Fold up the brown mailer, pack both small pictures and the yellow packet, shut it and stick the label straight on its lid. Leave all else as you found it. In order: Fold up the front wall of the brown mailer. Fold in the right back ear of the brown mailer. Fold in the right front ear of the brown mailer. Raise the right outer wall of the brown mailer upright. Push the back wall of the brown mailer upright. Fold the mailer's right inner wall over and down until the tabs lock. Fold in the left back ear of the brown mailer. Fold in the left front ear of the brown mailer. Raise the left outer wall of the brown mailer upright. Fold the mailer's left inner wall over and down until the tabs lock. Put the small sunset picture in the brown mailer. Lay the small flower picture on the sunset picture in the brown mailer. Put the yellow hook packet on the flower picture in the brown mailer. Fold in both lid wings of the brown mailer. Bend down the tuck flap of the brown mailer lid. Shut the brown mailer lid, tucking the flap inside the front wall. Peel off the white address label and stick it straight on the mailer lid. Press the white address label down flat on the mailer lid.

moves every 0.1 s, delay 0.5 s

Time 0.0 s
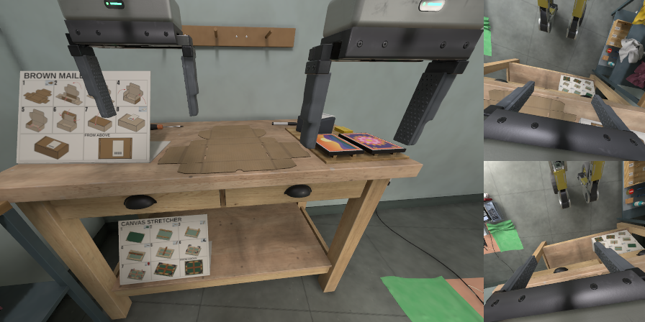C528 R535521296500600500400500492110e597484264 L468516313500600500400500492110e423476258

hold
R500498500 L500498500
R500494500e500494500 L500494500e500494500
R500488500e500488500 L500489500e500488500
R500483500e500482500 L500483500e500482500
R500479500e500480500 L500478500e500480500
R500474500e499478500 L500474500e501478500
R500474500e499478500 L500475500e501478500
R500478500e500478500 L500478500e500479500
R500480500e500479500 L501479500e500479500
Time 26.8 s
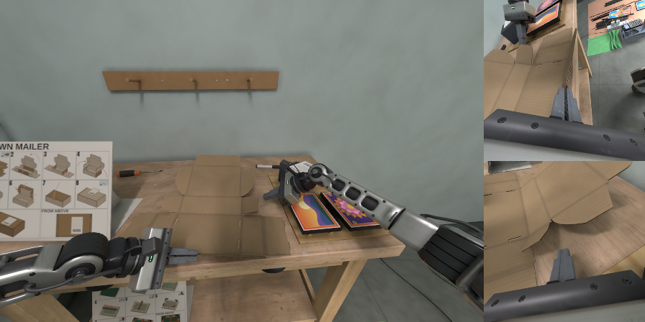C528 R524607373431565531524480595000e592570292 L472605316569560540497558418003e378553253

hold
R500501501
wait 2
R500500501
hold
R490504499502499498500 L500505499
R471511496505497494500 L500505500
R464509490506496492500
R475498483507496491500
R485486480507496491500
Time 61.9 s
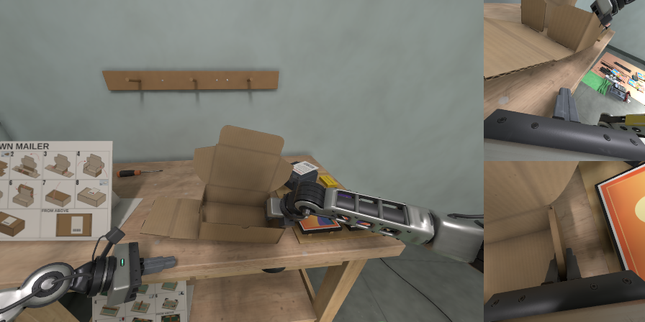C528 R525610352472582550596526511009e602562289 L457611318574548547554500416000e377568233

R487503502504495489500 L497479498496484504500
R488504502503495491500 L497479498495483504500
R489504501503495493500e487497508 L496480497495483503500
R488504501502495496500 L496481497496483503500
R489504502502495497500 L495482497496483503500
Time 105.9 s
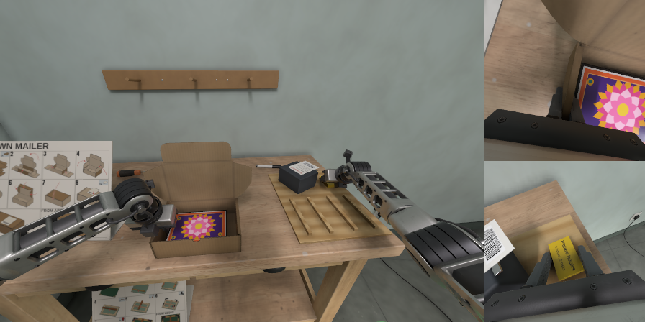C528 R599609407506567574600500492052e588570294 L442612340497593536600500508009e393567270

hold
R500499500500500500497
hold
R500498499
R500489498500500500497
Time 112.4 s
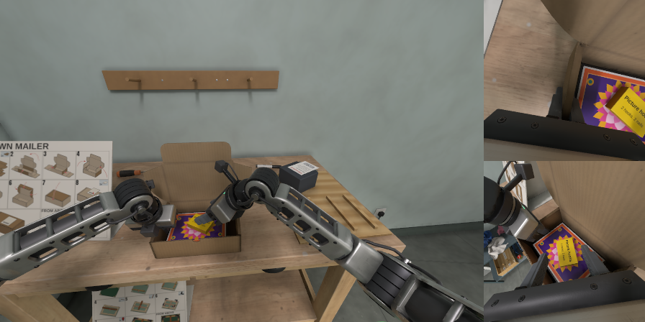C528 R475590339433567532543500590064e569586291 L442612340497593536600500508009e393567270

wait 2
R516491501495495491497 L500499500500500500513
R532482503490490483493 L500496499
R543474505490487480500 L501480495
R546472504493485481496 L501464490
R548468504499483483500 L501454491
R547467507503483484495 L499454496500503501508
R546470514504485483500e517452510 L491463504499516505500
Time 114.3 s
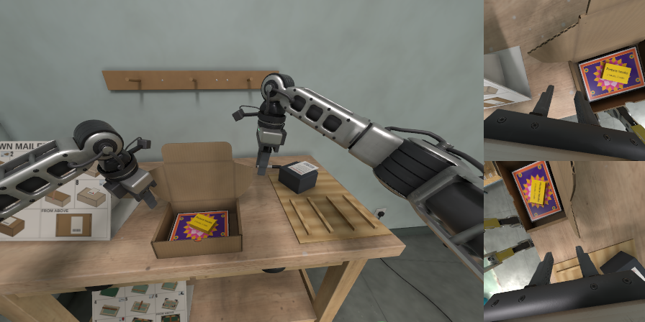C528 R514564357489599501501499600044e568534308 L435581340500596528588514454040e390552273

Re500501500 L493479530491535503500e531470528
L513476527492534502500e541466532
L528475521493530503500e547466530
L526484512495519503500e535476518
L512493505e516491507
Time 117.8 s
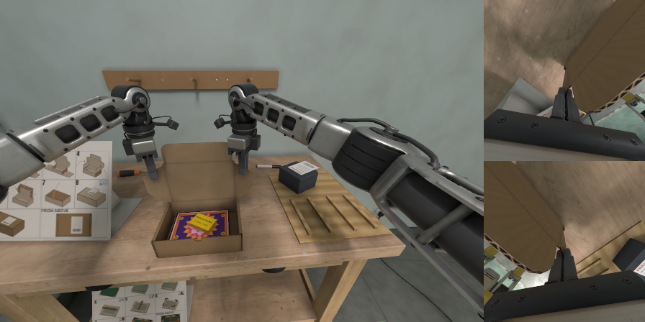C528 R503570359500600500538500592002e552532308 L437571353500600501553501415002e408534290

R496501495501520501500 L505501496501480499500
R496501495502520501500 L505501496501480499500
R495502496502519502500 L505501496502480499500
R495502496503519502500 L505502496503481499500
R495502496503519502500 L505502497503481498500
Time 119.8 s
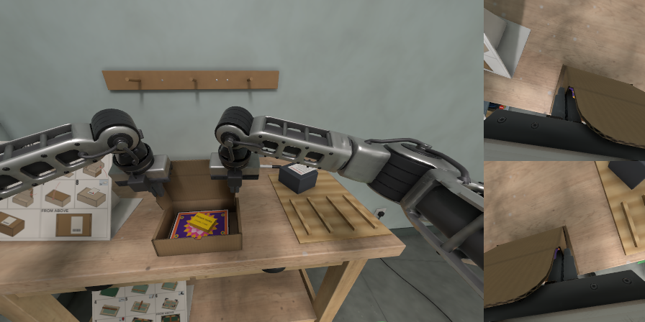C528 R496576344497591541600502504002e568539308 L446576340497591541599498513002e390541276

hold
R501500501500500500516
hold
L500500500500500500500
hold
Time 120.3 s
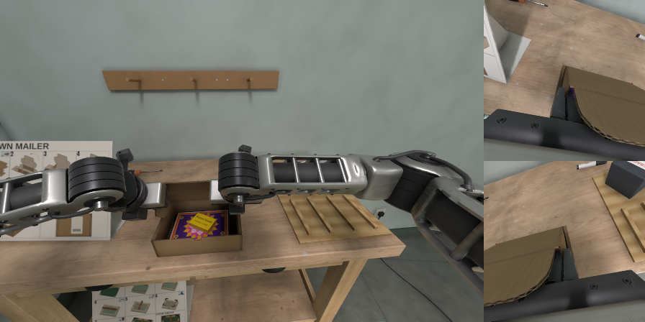C528 R497581339495579561600502506002e572542307 L446581335495579562599498511002e385546268

R500497497
R501484485500499499500
R503472471499498499504
R504483462492498504500
R505503459483500511505
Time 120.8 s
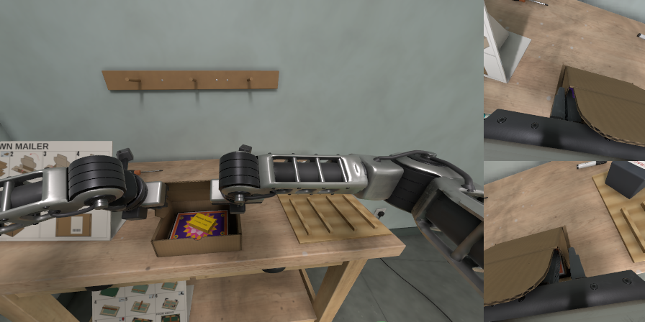C528 R497581339495579561600502506018e572542307 L446581335495579561599498511002e385545268

R505516462478501515500
R504519467478501516500
R503522475479501516500
R503525483480500517500
R503527493480500517503
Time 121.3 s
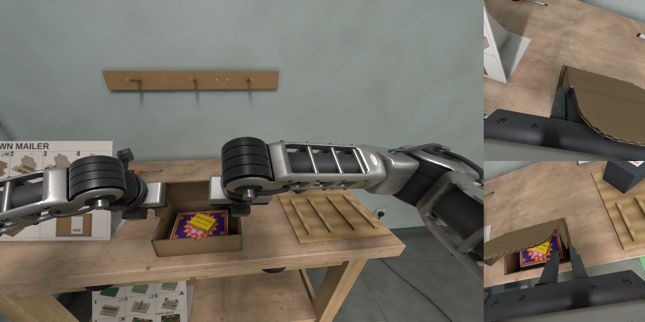C528 R499574327491583555600506508023e573539307 L446581335495579561599498510002e385545268

R503528501480500517504
R504525507480501517500
R505520509480501517500
R506509508481501518500
R506497505482501519503
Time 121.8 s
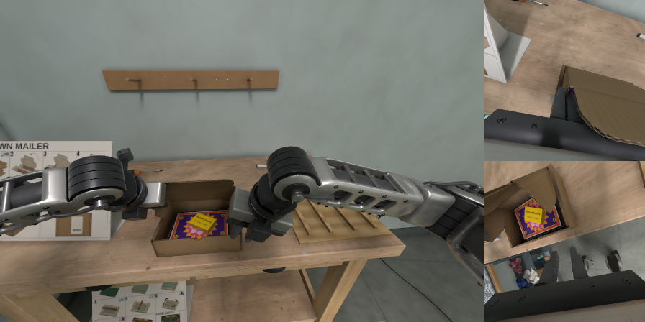C528 R500585313464591521593537498026e588553300 L446581335495579561599498511002e385545268

R506481499483501519500
R506468494484501519500
R504458491484501520500
R503454492484502520500
R501453497484504520500
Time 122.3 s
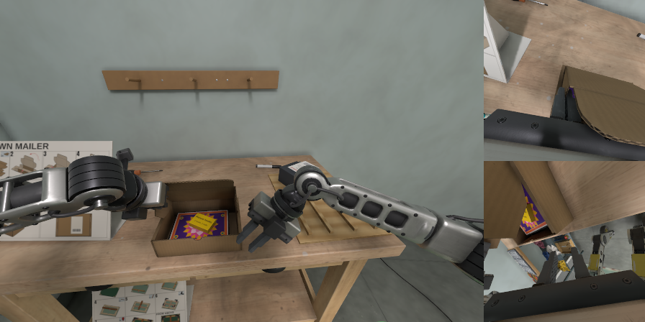C528 R503594316436577490576561479030e600565289 L446581335495579561599498511002e385545268

R498456505484506520500
R496465517483509519500
R495474528482511518500
R495484540482513517500
R497492545484514514500
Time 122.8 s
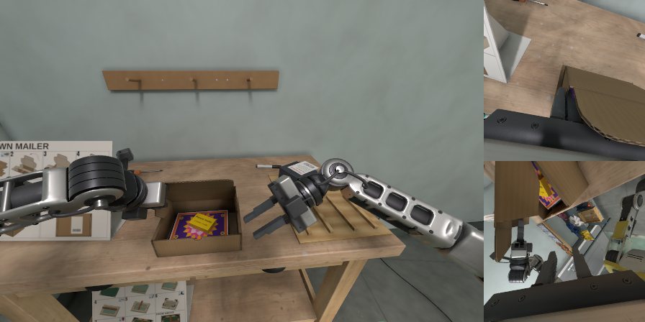C528 R505575314413543475550575456030e606568282 L446581335495579561599498511002e385545268

R499498531490510508500
R500500511496504503500
hold
hold
hold
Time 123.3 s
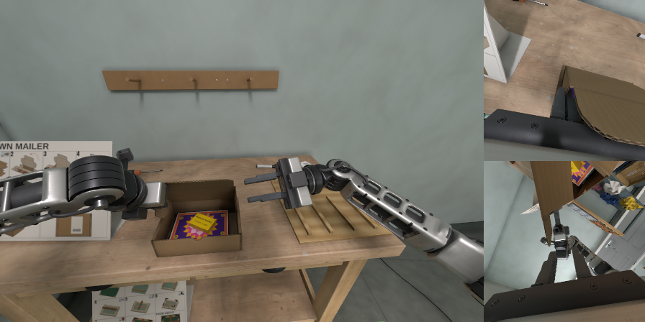C528 R504560328401505486514567427030e603574281 L446581335495579561599498511002e385545268

R489500500
R479500499501500500500
R475500499
R478500499501499500500
R486500500
hold
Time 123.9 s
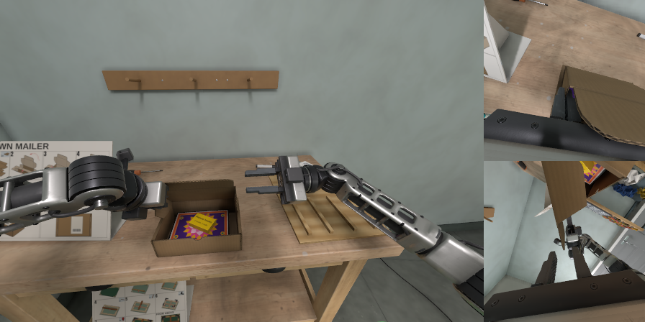C528 R503560333400500492506563422030e601576281 L446581335495579561599498511002e385545268

hold
R501500500500500500470
hold
hold
hold
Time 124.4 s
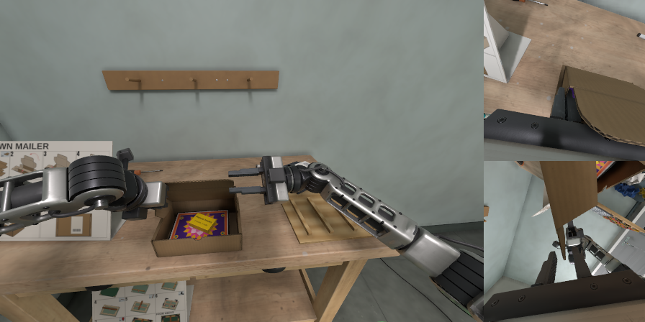C528 R493560332400500491507564423030e595577286 L446581335495579561599498511002e385545268

L500500501501500500516
hold
hold
hold
hold
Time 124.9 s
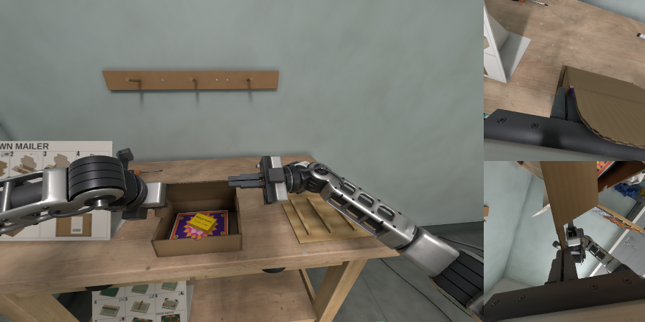C528 R493560332400500491507564423002e595577286 L446581335495579561599498511002e385545268

hold
L500498498
L500487489
R500501499502500500500 L499476481500500500506
R500504497508500500500 L488473480
R500507495514500501500 L478478484
R500508494518500501500 L482487491
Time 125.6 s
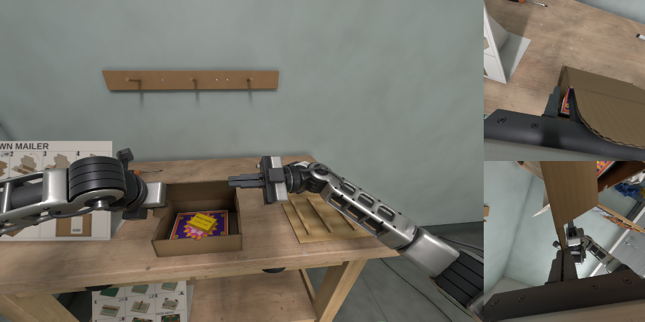C528 R493560332400499491507564423002e595577285 L446581335495579562599498510018e385546268

R500509494519500501500
R500509495519500501500
R500510495519500501500
R500510495519500501500
R500509495519500501500 L499499500500501500505
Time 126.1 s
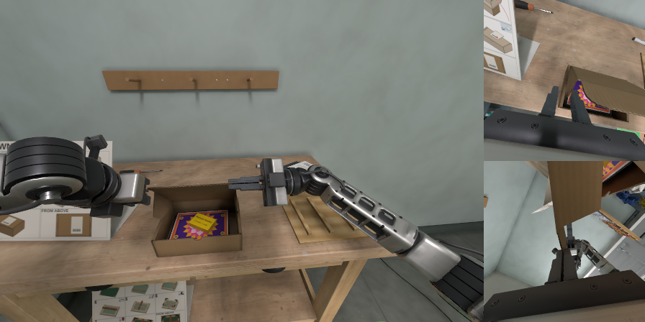C528 R493561331400499491506574433002e595579285 L440570327495578562599498511024e380541262

R500510496519500501500 L496490498499507502500
R500510496520500501500 L493480497499514505506
R500511497519500501500 L495478497499518506500
R500511497519500501500 L501481498498519506505
R500512498519500501500 L510487500498519505500
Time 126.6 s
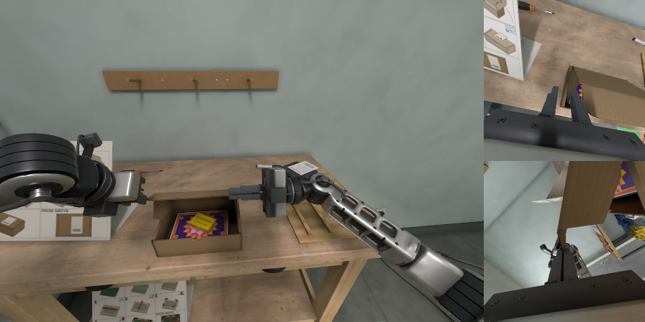C528 R493565328400499491503592461002e595583281 L439569327495579562599498510026e379541260

R500512498519500501500 L519493502498519505505
R500512498519501501500 L525498504499519506500
R500511498519501501500 L528500505499518506505
R500511499519501501500 L529501505498518506500
R500511498519500502500 L529501505498519506505
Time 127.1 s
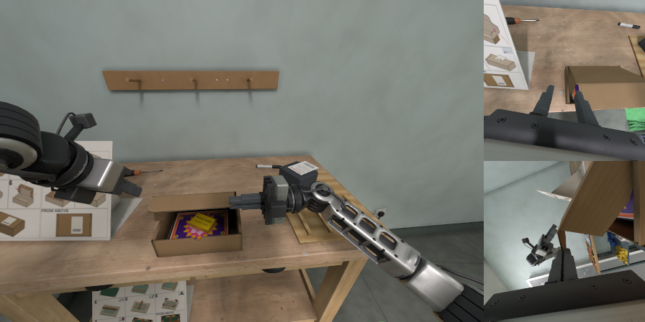C528 R494570326400500491500600495002e593587277 L438560326505580560598507483040e377538256

R500511499519500502500 L529501504499519505500
R500511500519500501500 L529500504499518505506
R500510500519501501500 L529500504499518505500
R500510500517500501500 L527501504499517505500
R500506501511500501500 L517500503499511503500
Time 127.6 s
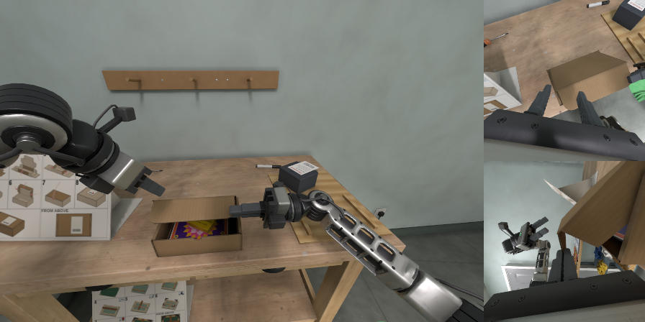C528 R494576324400500491497596529002e592592274 L452559328516583554585516450055e382537265

hold
L500500500
hold
R500501500502500500500 L502500500500501501500
R500505501508500500500 L512500502500508503500
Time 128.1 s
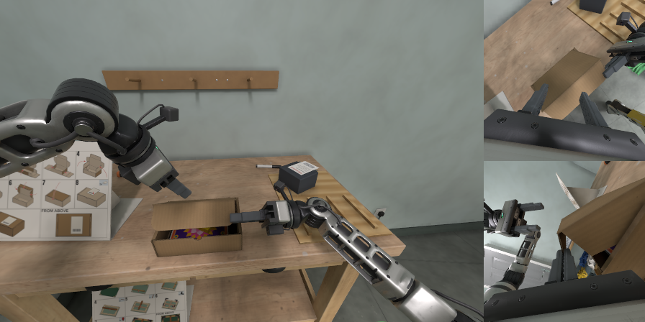C528 R494581324400500491494582558002e589595271 L467560330524586545563522425061e391536276

R500509501515500501500 L523500503499515504500e515494514
R500511501518500501500 L528501504498518505500
R500510501519501501500 L528501504498518506500
R499510501519501501500 L527503504499519506500
R499510501517500501500 L524505503499519505500
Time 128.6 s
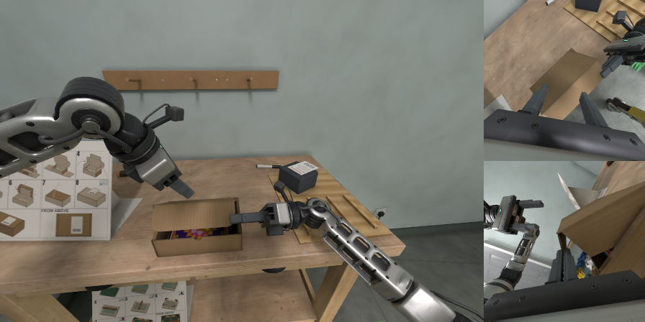C528 R494582324400500491494579560002e589596271 L468560330524586544560522423061e392536277

R500504499505500500500 L518511501499518505500
R500499497492500499500 L511515500499517505500
R500496496486500499500 L505511500499511503500
R500495496485500499511e503499499 L502504501
R502494497486500498500e504498499 L500501500
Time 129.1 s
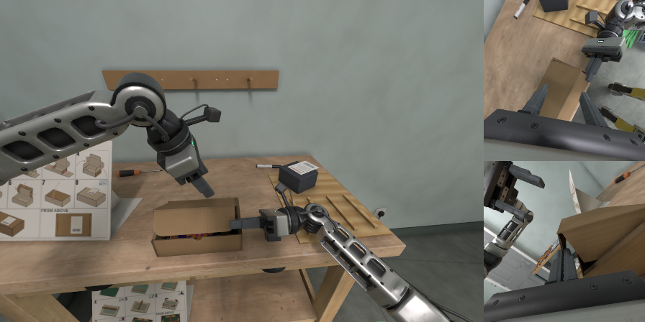C528 R494587325400500491493556583002e586598269 L483560332528590533529525407061e402533286

R503495498487500498524
R505495499488500499500
R507496499488500499510
R517497501
R526499503499500500500
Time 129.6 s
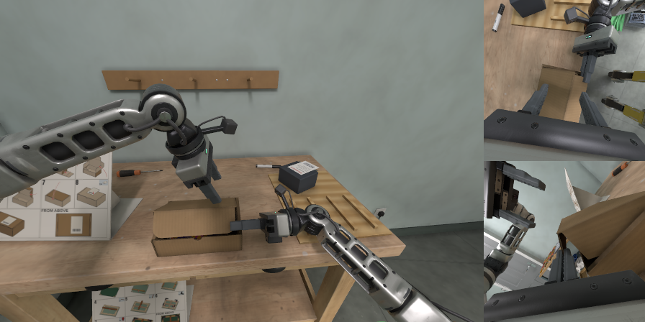C528 R494586323400500491493569572013e587598268 L487565332529592526509524403061e408535290

R519502506508499499500
R506504508515498498500
R499504509518498498500
R498504509518498498504
R498504510518498498500
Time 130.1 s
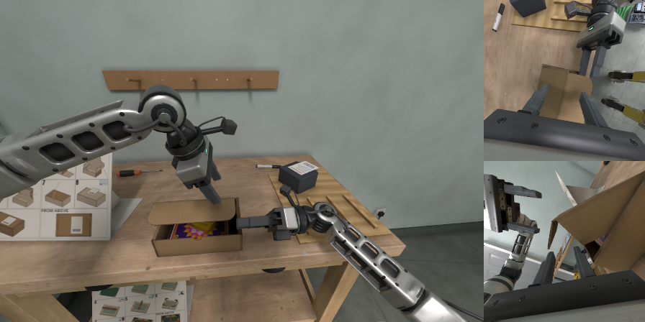C528 R500584323400501491495581559036e591596268 L487565332529592526509524403061e408535290

R498503510518498498500
R498504510518498498500
R498504510518498498500
R498504510518498498500
R499504510518499498503
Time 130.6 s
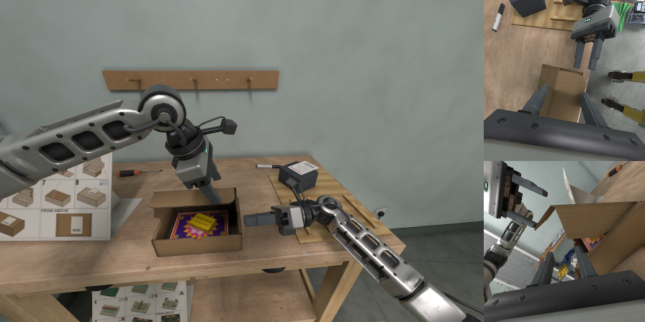C528 R503586327401506489495562579040e591595270 L487565332529592526509524403061e408535290

R499504510518499498500
R499504510518498498500
R498504510518498498500
R498504510517498498500
R499502506511499499500
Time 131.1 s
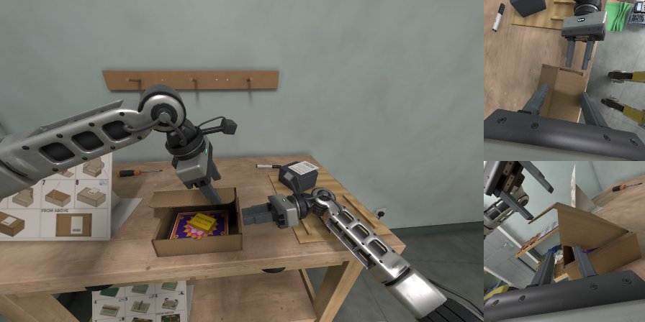C528 R502588333402514488493532594040e587594275 L487565332529592526509524403061e408535290

hold
R500500500
hold
R500501501 L500499501
R497506502 L499493506
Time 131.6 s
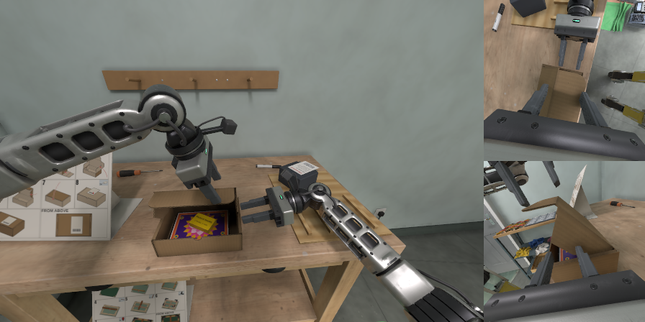C528 R501590338403521491491501600043e585592278 L487565332529592526509524403061e408535290

R494511502500501500500 L499488511
R495513502 L500491508
R498512500
R499507500 L500499500
hold
hold
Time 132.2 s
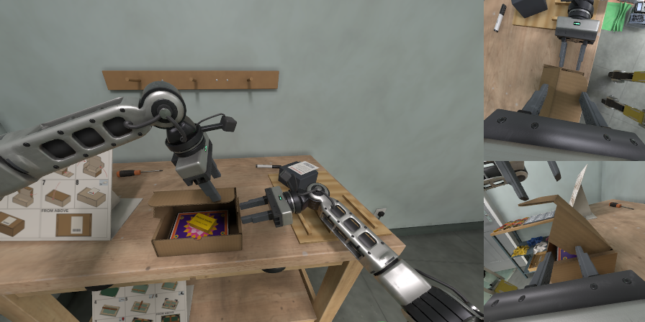C528 R500592338403521491491500600043e584593279 L486563334529592526509524403061e408535290

hold
hold
hold
L500505502
L500511503500501500500
L500517501
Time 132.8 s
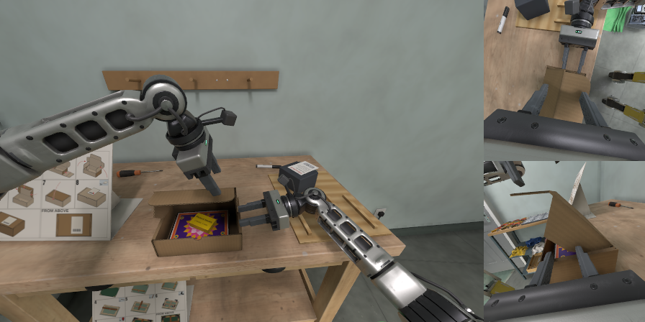C528 R499594339402519492492500600043e582594278 L487561335529592526509524403061e409533290

L500519498
L500523495501500501500
L500525495502500501500
L501525495502500500500
L500525496502500500500
L500526498504500500500
L500526502506500501500
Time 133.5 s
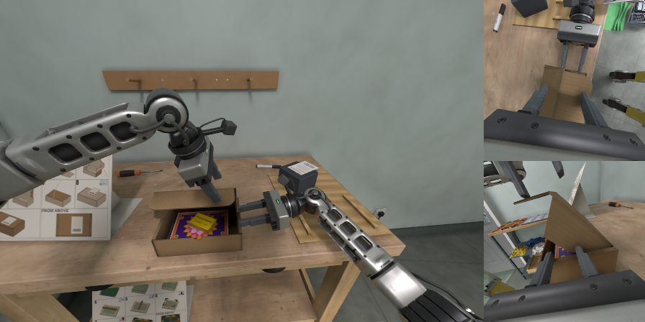C528 R499594339402519492492500600043e582594278 L487567335529592526508524403061e408537290

L499523509509499501500
L499518513511500501500
L499511510508500501500
hold
L499501504
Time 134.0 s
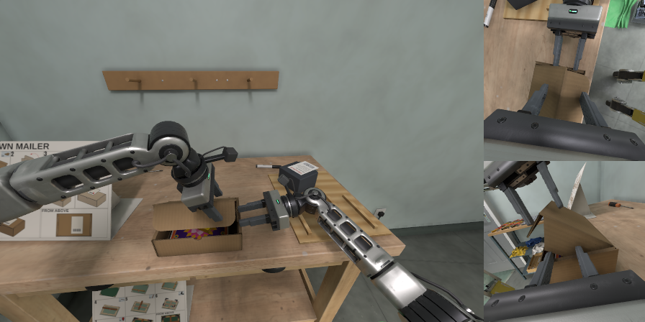C528 R499594339402519492492500600043e582594278 L487580332529591530508528404061e405543289

hold
L500502503
L500508501499500500500
L501514500498499500500
L501511501498499500500
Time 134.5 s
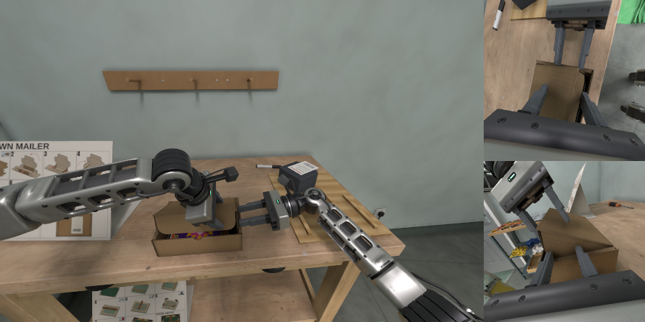C528 R499594339402519492492500600043e582594278 L487588335528587540508540409061e404547287

L501506500497500500500
L498499495492499502500
L496495488487499503500
L495497483486499503500
L496502482487499503500
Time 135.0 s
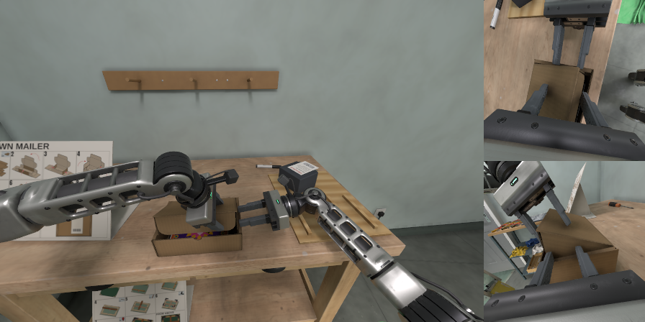C528 R499594339402519492492500600043e582594278 L487590335528588540508539408062e404548287

L499511483490499502500
L501517485493500500500
L501519489495500500500
L501516494496500500500
L501510498
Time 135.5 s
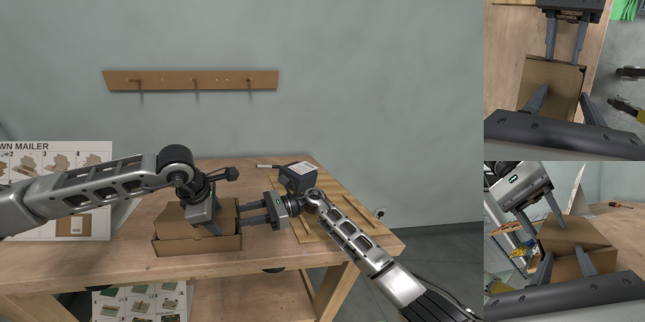C528 R499594339402519492492500600043e582594278 L486590330524593527509526404061e406547288

R501503500 L500500500
R506491500 L500479500
R510479501500499498500 L500462501
R508479501 L501469500
L500488500
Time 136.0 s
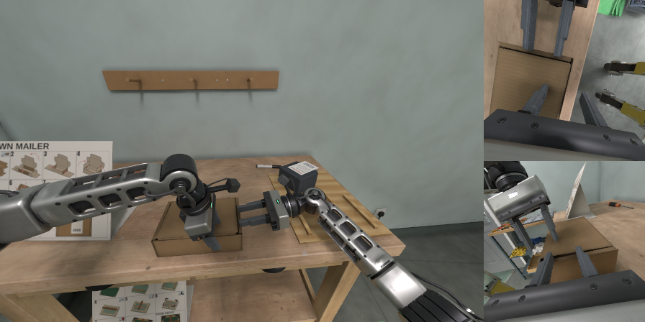C528 R499594339402519492492500600043e582594278 L486597324523596516509515402061e406550288

R500499501
hold
R500500500
hold
R509498507495504504497 L493499506499500501478
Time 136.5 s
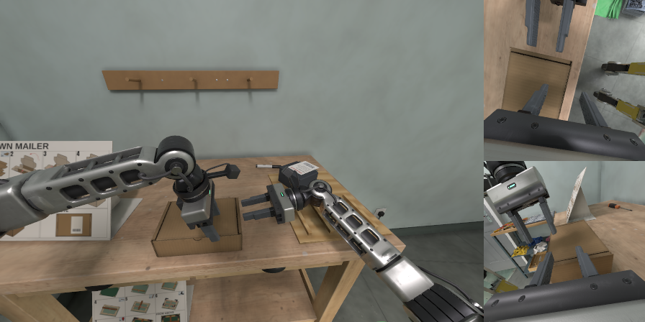C528 R502588339403521491491500600043e585591280 L486587324523596516509514401061e407545289

R525494520488511510500 L479496516497500502500
R537492529482516515500 L468493523496500503463
R541492532480518516500 L465493525496500503500
R541491533480518516495 L465493525496500504485
R541491533480518516500 L466493525495500504500
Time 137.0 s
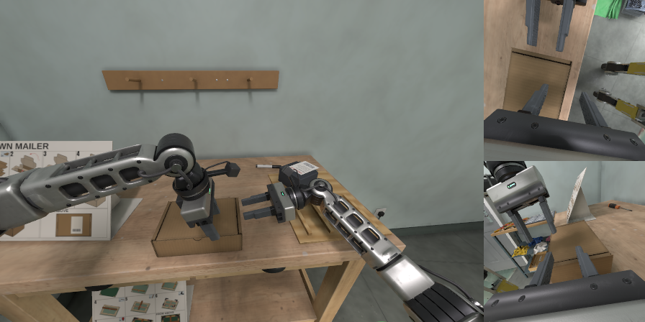C528 R502588339403521492491500600042e585591280 L485586324523596515509514401061e407545289

R542492533480518516497 L466493524495499504500
R543493533480518516500 L466493524496499504500
R543493533481518516497 L473495519497500503500
R543493533481518516500e501502496 L487498509
R544494533480518516497 L497500502
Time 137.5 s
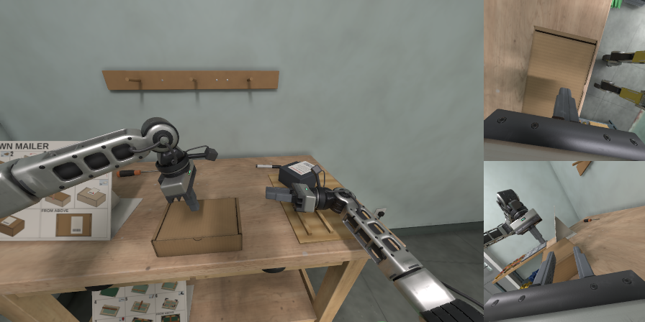C528 R522583355402496519516534593035e588593274 L469583336517598508508507401000e404542287

R544495532480518516500
R545495532481518516500
R545495532481518516500
R544496532480518516500
R544497531480518516500
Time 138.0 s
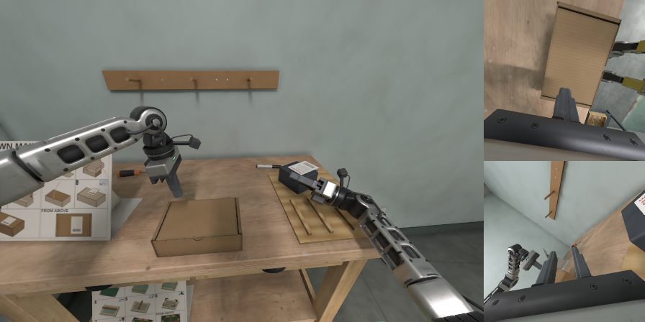C528 R545580372418482554527571565026e591594271 L456580345513599502508501400000e405539288

R545497531480518516500
R545497531480518516500
R536498523484514512500
R519499510492507506500
hold
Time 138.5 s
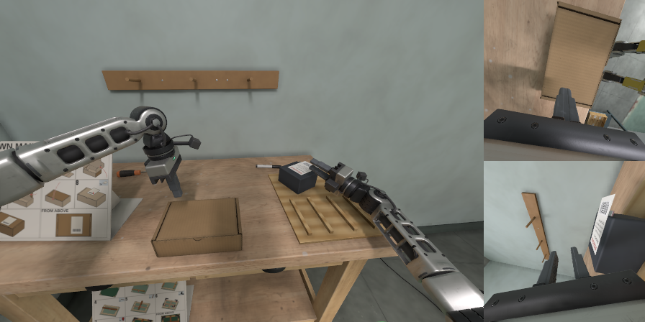C528 R569577390445486583517595527026e596590272 L456580345512599503509502400000e405539288

R499501500
hold
R499511501
R500529501
R499540503500501500500
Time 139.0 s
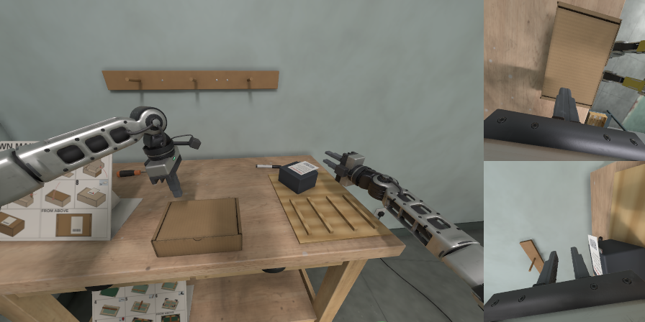C528 R586576400467500594500600500026e604578276 L456580345512599503509502400000e405539288

R499539505
R497527509
R495513513
R494502516500500500497
R495500517500500500497
R496499513
